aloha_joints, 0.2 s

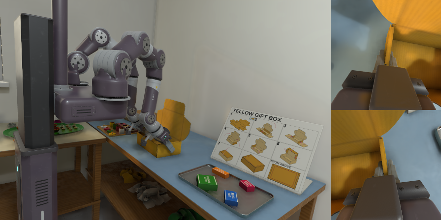R joints -25 55 38 99 29 -51 4, 439 -102 37, 64 -12 -76, -11 -99 6, 15. L joints -12 39 70 72 6 -39 0, 464 117 28, 63 -7 -77, -11 -99 0, 13. Torso joints 769. Base. Camera -279 -881 435, 64 75 -18, 77 -63 9
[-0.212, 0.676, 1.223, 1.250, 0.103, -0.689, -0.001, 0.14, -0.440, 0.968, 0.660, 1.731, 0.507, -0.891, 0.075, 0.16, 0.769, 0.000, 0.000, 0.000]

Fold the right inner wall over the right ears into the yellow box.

[-0.219, 0.697, 1.233, 1.234, 0.114, -0.721, 0.004, 0.00, -0.422, 1.020, 0.667, 1.678, 0.459, -0.894, 0.112, 0.14, 0.767, 0.000, 0.000, 0.000]
